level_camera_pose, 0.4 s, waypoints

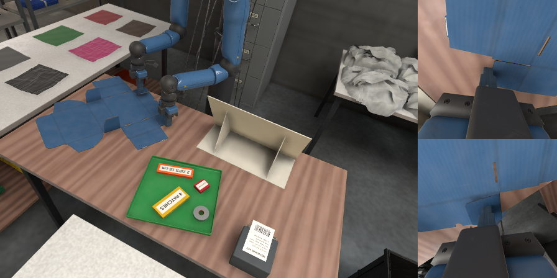R -268 835 1175, 0 100 0, -58 0 81, 0. L -91 851 933, 0 100 -1, -58 1 81, 0. Base. Camera 863, 9 70 70, 99 -12 0
R433709544500600500442500581000 L477713483500600499442501581000 B500500500

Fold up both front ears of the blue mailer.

R433713543500600500442500581000 L476713484500600500442500581000
